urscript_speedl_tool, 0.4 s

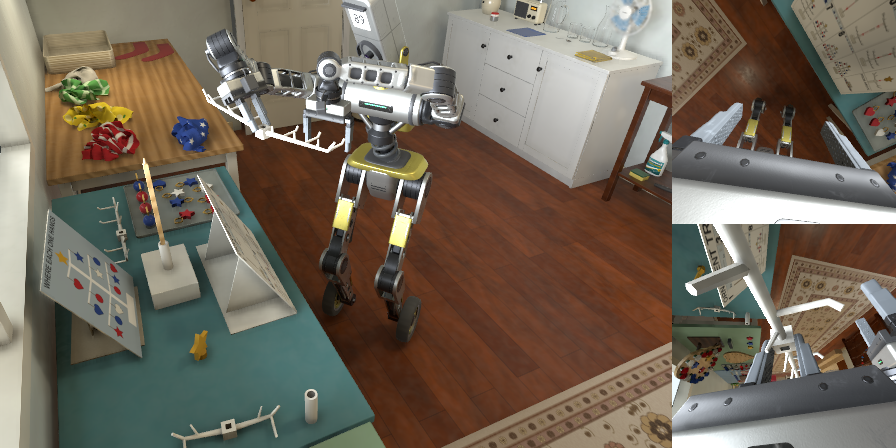R -178 523 1161, 44 82 -37, 65 0 76, 29. L -8 607 1240, 0 100 0, -90 0 43, 110. Base. Camera 1026, 1 58 82, 100 -2 0

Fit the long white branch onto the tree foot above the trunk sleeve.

speedl(in_tool([0.001, 0.000, -0.001, 0.00, 0.00, 0.00]), a=5) # right
rq_move(255) # right
speedl(in_tool([0.000, 0.002, -0.001, 0.00, 0.00, 0.00]), a=5) # left
rq_move(0) # left
set_base([0.270, -0.024, -0.472])
